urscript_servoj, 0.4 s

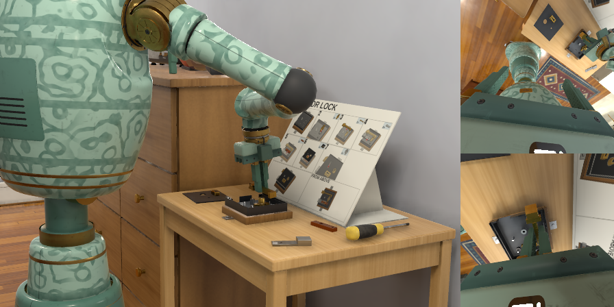R joints 30 63 -54 120 78 -96 22, 357 -323 865, 11 -7 -99, 85 -52 13, 7. L joints 81 10 -61 111 146 -140 144, 331 -19 1143, -12 -16 -98, -16 -97 18, 110. Torso joints 389. Base. Camera -1076 -1072 1237, 85 50 -18, 51 -86 1
servoj([0.5202, 1.1053, -0.9382, 2.0915, 1.3584, -1.6835, 0.3821]) # right
rq_move(238) # right
servoj([1.4153, 0.1691, -1.0689, 1.9392, 2.5487, -2.4474, 2.5066]) # left
rq_move(0) # left
set_torso([0.389])
set_base([0.000, 0.000, 0.0000])

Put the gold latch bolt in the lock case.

servoj([0.5113, 1.0940, -0.9432, 2.0778, 1.3355, -1.6728, 0.3824]) # right
rq_move(255) # right
set_base([0.000, 0.000, -0.0001])
